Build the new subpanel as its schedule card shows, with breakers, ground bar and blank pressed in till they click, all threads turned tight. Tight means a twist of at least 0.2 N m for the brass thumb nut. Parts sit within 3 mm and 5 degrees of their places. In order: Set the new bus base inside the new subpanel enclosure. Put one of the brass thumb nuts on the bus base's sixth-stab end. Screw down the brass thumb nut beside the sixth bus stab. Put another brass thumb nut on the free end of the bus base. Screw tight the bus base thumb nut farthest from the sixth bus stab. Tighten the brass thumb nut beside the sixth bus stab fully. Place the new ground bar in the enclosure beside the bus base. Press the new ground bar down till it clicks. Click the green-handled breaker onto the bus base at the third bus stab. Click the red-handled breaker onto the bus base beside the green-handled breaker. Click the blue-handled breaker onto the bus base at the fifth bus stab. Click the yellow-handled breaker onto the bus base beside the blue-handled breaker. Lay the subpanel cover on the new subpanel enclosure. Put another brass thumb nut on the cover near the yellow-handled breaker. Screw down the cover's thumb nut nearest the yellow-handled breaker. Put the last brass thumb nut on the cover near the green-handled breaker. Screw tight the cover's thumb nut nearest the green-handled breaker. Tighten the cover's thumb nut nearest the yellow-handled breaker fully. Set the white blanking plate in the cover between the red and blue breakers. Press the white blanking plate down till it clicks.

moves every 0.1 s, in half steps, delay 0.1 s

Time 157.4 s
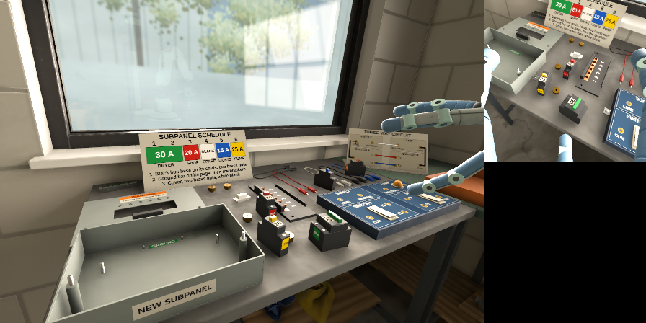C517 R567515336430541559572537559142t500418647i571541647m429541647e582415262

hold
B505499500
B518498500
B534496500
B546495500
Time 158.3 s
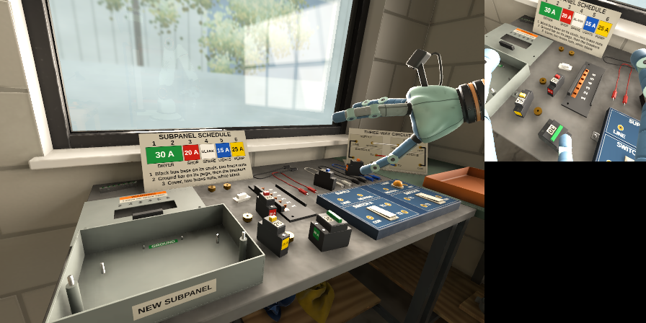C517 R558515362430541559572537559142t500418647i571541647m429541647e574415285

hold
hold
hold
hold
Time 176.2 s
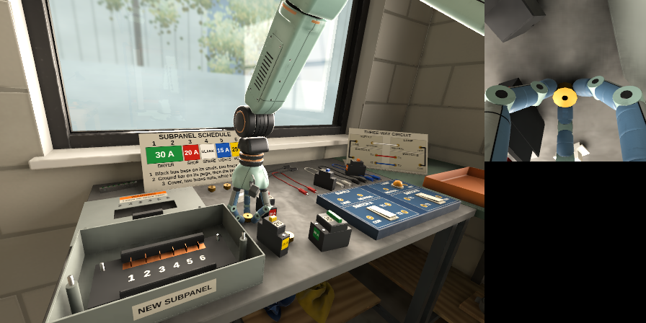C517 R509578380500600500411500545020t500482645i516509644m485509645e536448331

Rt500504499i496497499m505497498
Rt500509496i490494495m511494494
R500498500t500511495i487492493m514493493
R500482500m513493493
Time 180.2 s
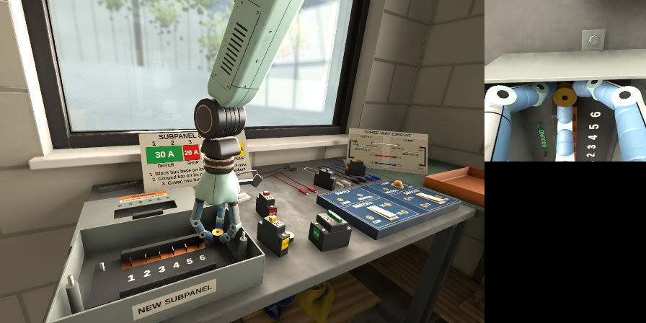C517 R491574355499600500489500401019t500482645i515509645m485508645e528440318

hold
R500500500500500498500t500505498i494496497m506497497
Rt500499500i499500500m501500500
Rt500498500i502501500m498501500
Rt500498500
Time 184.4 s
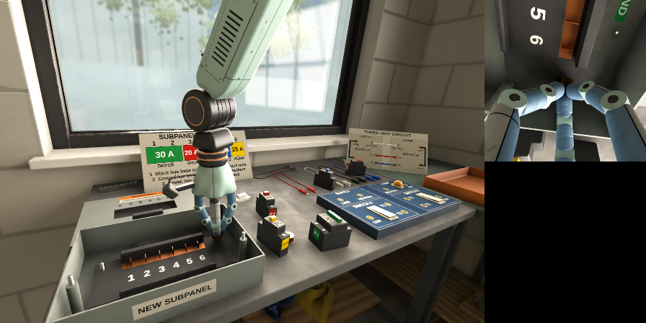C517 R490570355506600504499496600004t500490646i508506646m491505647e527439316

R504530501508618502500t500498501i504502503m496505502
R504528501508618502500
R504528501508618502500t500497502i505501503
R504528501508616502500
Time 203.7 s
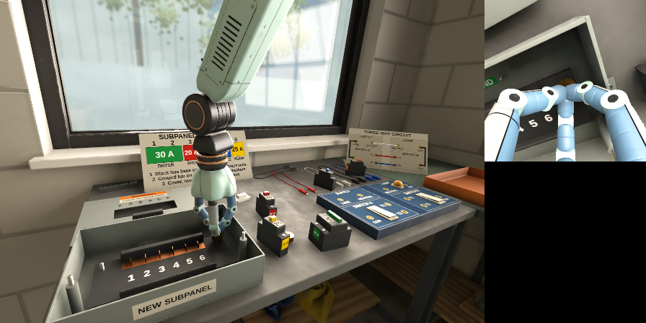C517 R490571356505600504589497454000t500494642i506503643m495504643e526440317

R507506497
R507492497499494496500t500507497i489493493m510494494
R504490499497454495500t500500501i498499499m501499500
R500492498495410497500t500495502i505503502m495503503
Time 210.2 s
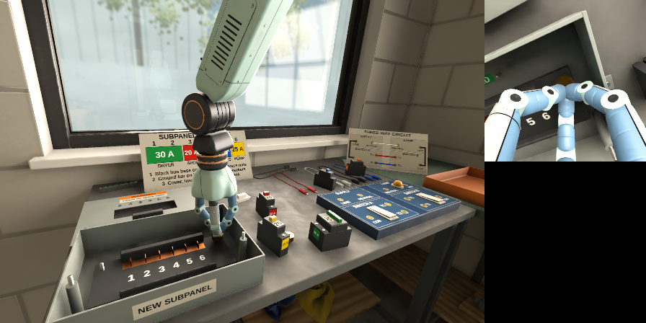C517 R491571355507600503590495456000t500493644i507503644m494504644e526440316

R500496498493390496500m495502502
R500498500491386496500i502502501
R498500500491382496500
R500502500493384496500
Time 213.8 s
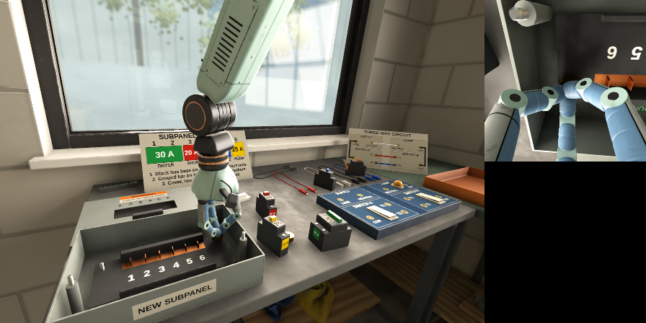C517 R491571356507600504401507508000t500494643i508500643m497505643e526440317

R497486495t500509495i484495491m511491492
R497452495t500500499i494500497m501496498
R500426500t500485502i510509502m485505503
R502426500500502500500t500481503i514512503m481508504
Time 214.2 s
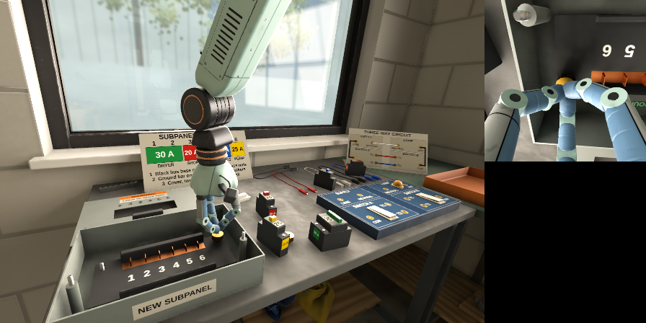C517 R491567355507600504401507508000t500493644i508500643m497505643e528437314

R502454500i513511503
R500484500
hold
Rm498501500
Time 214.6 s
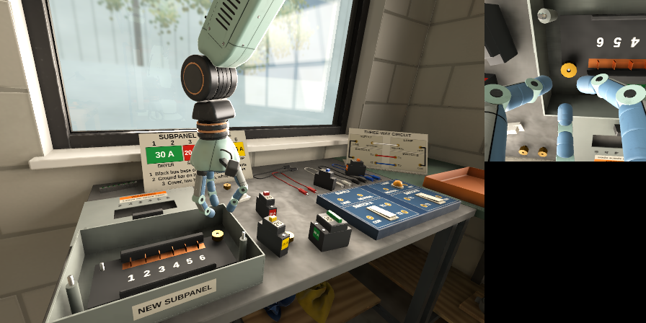C517 R491557355507600504401507509033t500474647i521512646m479512647e532432310

R504498501500504500500
R522490503500522502500
R544484506501544504500t500501500i499500500m501500500
R566488509503562505500
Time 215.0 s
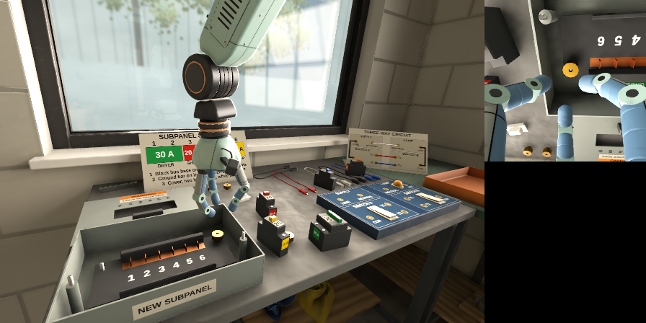C517 R493556356507600503401506515036t500474647i522513646m478513647e533431310

R575496511503572505500
R577500511501574504500
R577502511501574504500
R579502512501576504500
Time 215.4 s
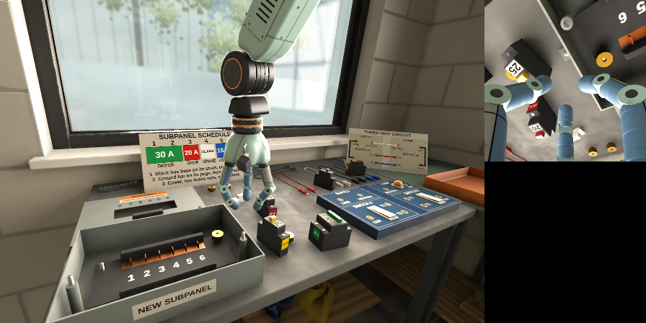C517 R508554358504600502421502562034t500475647i522513646m479513647e542427309

R579502512499576504500
R579508512499576504500
R573520512499572504500
R550540507500548502500
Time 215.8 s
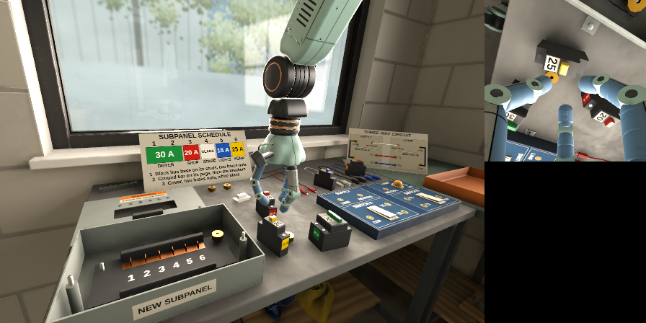C517 R525555360501600501468500595034t500475647i522513646m479513647e549425310

R522552503500522500500
R506536501
R502512500
R500502498500500500500
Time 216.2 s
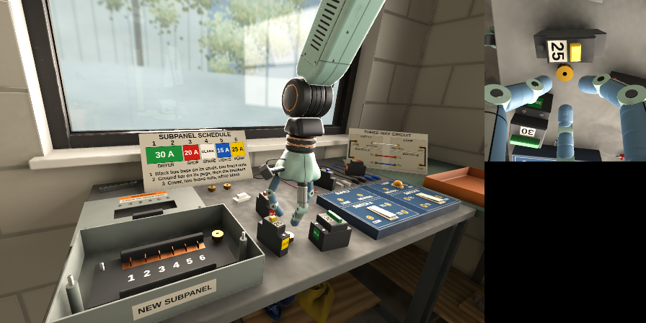C517 R532563361500600500491500600034t500475647i522513646m479513647e550428315

hold
R500506500
R500530500
R500556498
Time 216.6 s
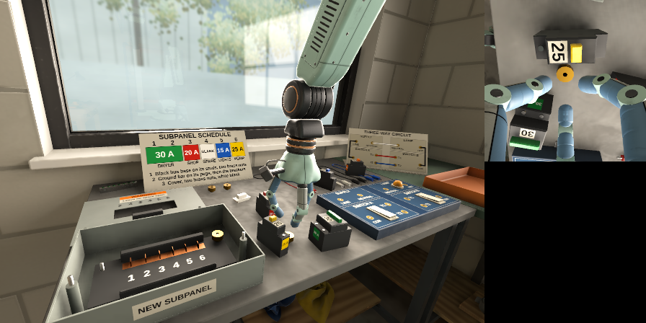C517 R532564361500600500491500600034t500475647i522513646m479513647e550429316

R498564498
R498556500
R500532500
hold
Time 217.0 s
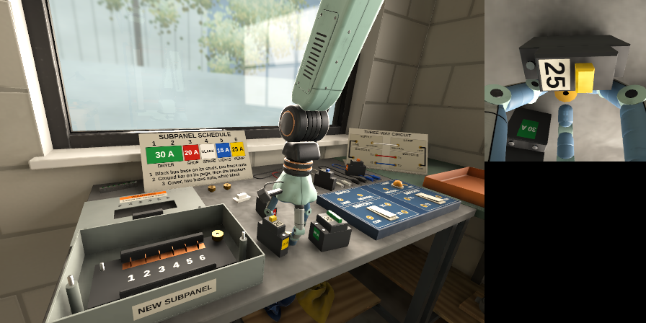C517 R532576361500600500491500600034t500475647i522513646m479513647e546436324

hold
Rt500507500i495497500m505497500
Rt500503499i499499499m501498499
Rt500506498i493496497m507495497
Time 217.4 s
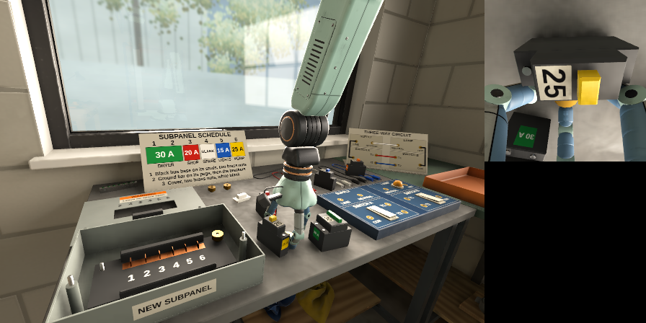C517 R532578361500600500491500600032t500476647i521512646m480512647e546436325

Rt500510496i487492494m513492494
Rt500513495i484491493m516491493
hold
R500498500
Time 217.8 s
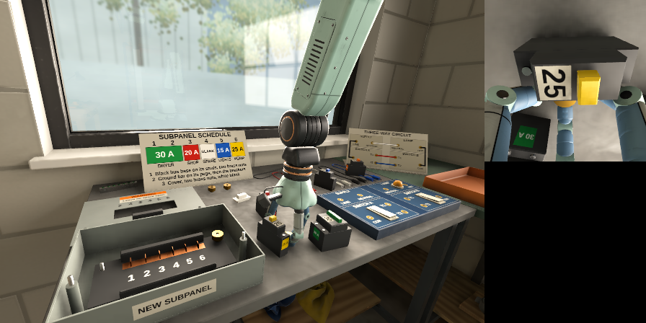C517 R532578361500600500491500600020t500482646i515509645m485509645e546436325

R500484500
R500466500i488492493m513492493
R500450500
R500444500
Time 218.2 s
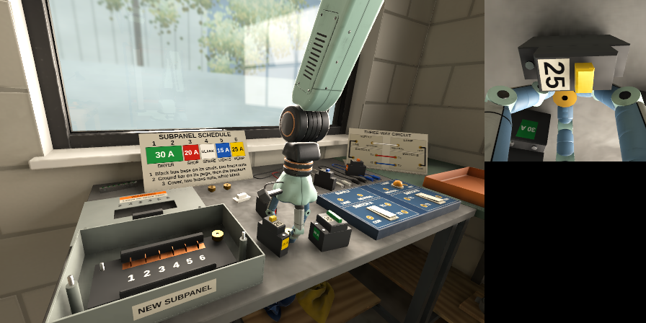C517 R532574361500600500491500600019t500482646i515509645m485509645e547434322

R500464500
R500488500
hold
hold
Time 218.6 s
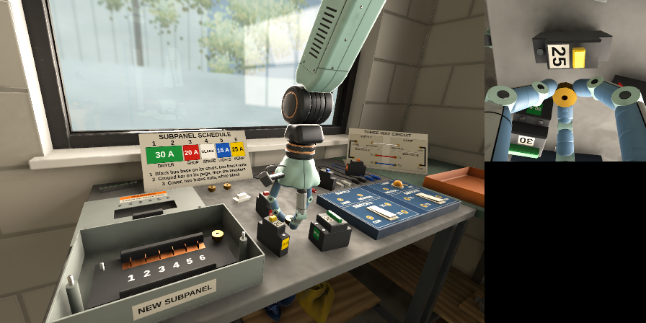C517 R532566361500600500491500600019t500482646i515509645m485509645e549430317

R495464497500496500500
R481432494500488500500
R441438480500464500500
R399466467500438500500
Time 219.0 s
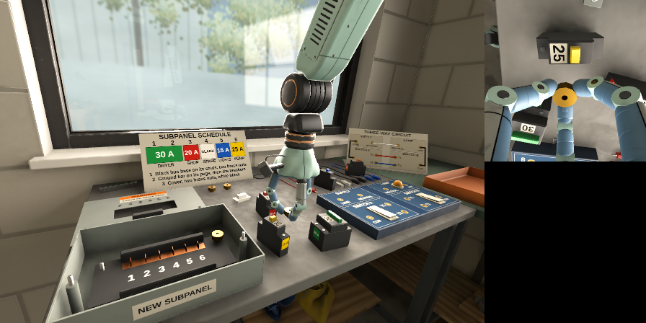C517 R530559360500600500487500599019t500482646i515509645m485509645e551426312

R378486460500424500500
R374496459500422500500
R376502460498424500500
R374502459498422502500
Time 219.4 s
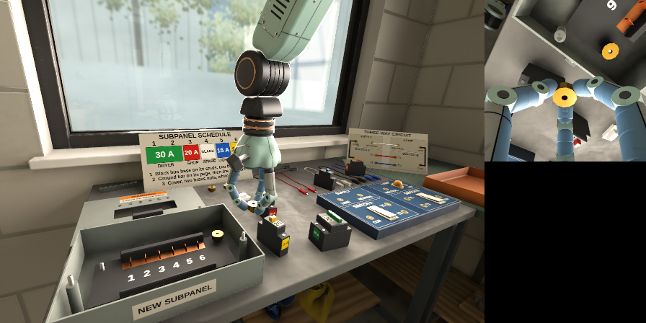C517 R506554353500600501439500580019t500482646i515509645m485509645e542426307

R376500460500422502500
R374500459500422502500
R374500459500422502500
R376502460500422502500
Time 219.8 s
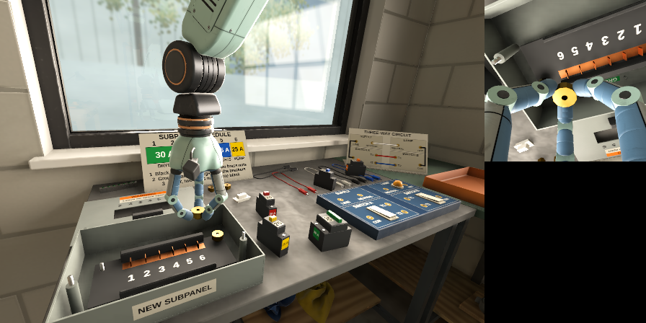C517 R479554344501600500405501532019t500482646i515509645m485509645e529431306

R374502459500422502500
R378504460500424502500m512491493
R397520466500436502500
R422538474500452502500
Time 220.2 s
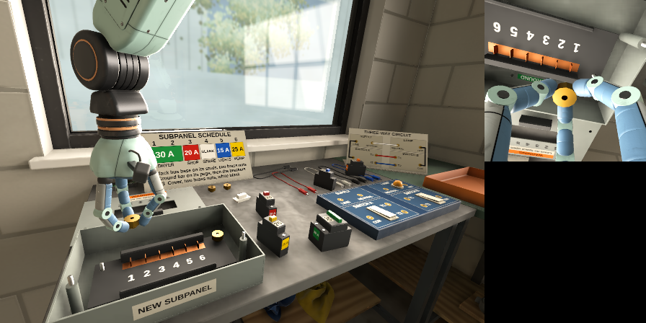C517 R452555335501600501403501475019t500482646i515509645m485508645e515440304

R458554486500474502500
R486560497500492502500
R500538502
R502514500
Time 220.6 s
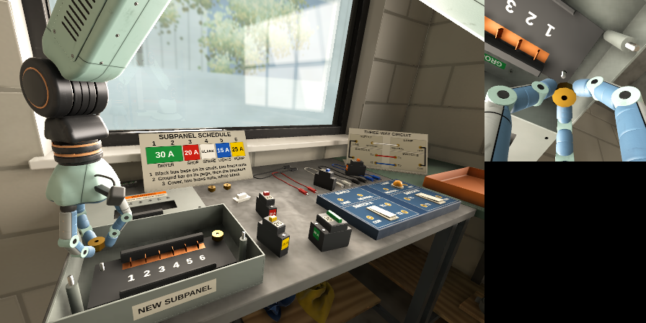C517 R441565331500600500412500453019t500482646i515509645m485508645e505450304

hold
hold
R500514502
R500530502
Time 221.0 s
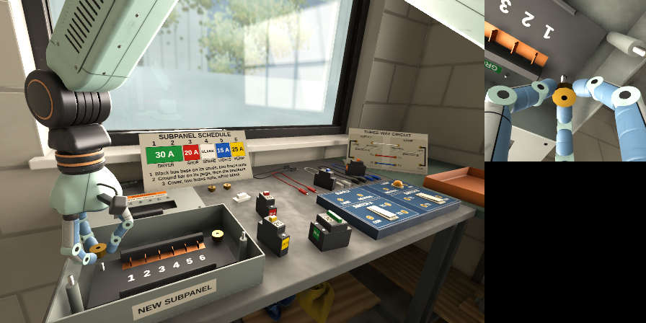C517 R441567331500600500411500453019t500482646i515509645m485508645e505450304

R500532502
R500526500i489492494
hold
R500504500
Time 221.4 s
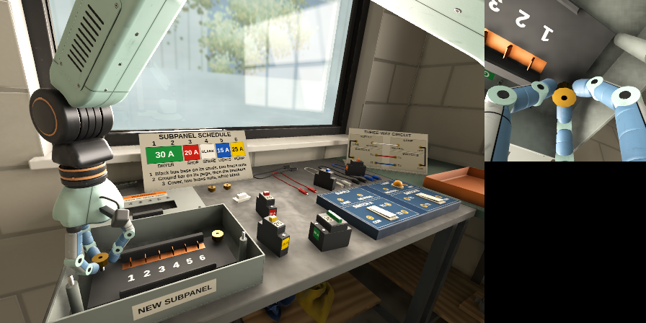C517 R441573331500600500411500454019t500482646i515509645m485508645e503454306

R500500500
hold
Rt500509496i492494496m510494495
Rt500503499i497498499m503498499
Rt500499500i501500500m499500500
Rt500497500i502501500m498501500
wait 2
R500498500
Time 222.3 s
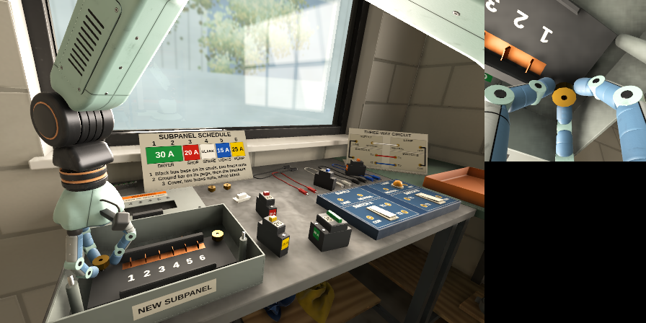C517 R441574331500600500411500454025t500479646i517510645m483509646e502454306

R500486500
R500474500t500504500i498499501m504499501
R500468500t500510500i492496501m508496501
R500470500500492500500t500504501i498499501m502500501
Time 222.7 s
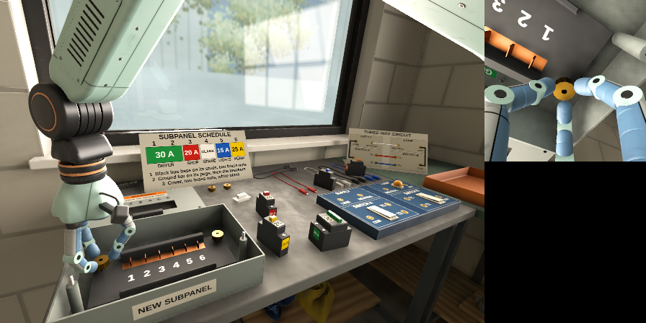C517 R441570331500600500411500454022t500481646i517510646m484509646e503452305

R500480500500456502500t500504498i494496497m506497497
R502494500500416502500t500504500i496498500m503498500
R502500500499398504500t500505498i494496497m507496497
R502500500501394504500t500510495i488493493m513493492
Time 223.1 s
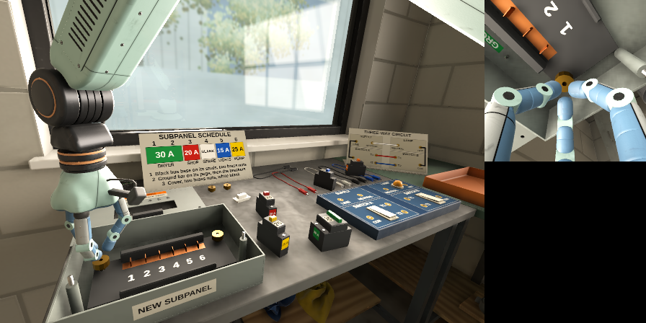C517 R441567331499600500438499421008t500488646i511506645m490506646e505450305

R502500502501396504500t500501501i500500501m500500501
R502500502501396506500t500502500i497499499m503499499
R502500500503394507500t500498501i501501501m499501501
R500500500505392507500t500498501i503502502m498502502
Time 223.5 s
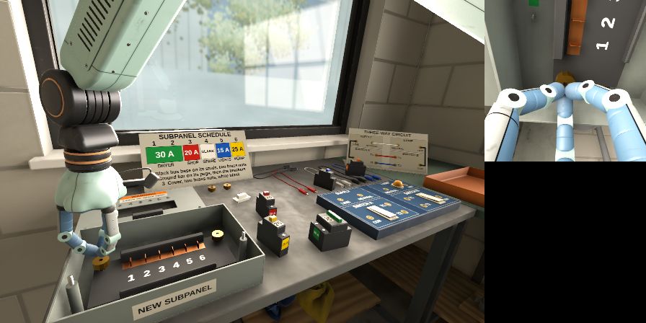C517 R441567332495600498512499401001t500491645i507504644m493504644e506449305

R500500500505394507500t500504499i495498498m505497498
R502502500505404505500t500511495i487493492m513492492
R502510500503440503500t500514492i482490488m518489487
R500522500502478502500t500497502i503502503m496502502
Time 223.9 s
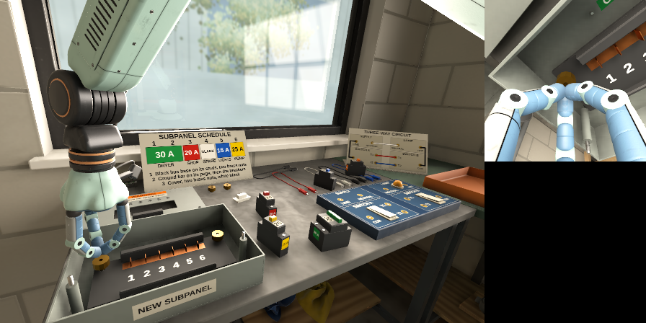C517 R442567332493600497575503434000t500493645i506503644m494503644e507448306

R500530500t500496502
R500530500498508500500i504502502
R500526500497548497500
R500526500493592496500t500497502i504502502m497502502
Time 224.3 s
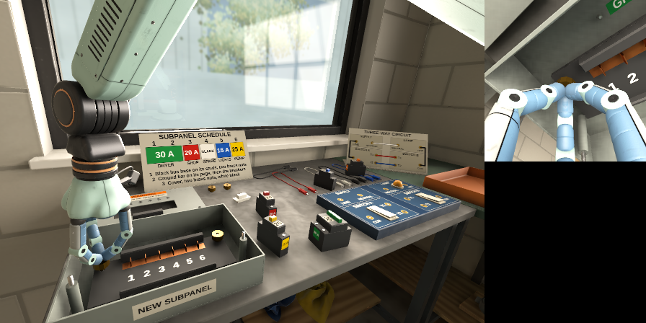C517 R442570332492600497574504433001t500491645i507504645m493504645e506450306

R500526500491614496500t500497502i503501502m498501501
R500524498489618493500t500501500i497498499m503497498
R500524498489620493500t500506497i491494495m509493494
R500524498489620495500t500509495i486491491m514491490
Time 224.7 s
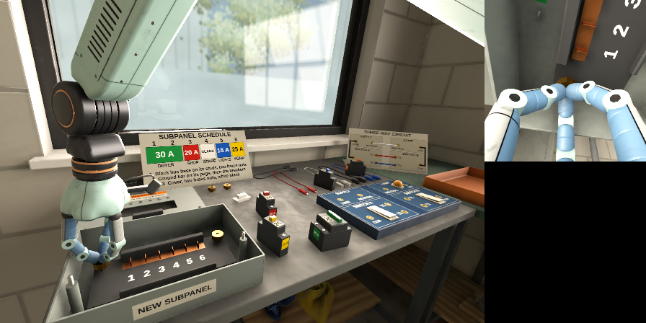C517 R442570332492600498501498400000t500493644i507505644m493505645e506450306

R501524496489618495500t500510495i485490490m515490489
R499522496489618495500t500511495i485490490m516490489
R497522495489618495500i485490490
R497522495489618495500m516490489
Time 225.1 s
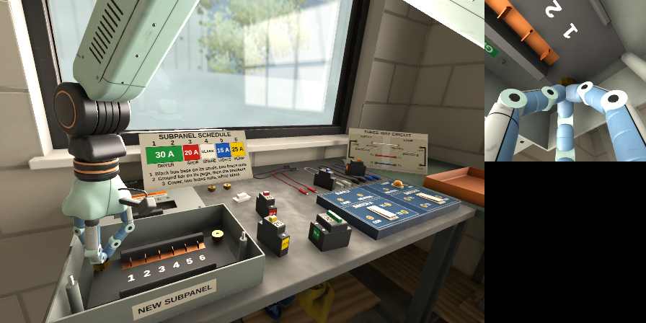C517 R442570332493600498424493435000t500494643i505504643m494504644e506451307

R497522495491620496500
R497522497491620496500
R497522495491618496500
R497522495489618495500t500510495i485491490m515491490
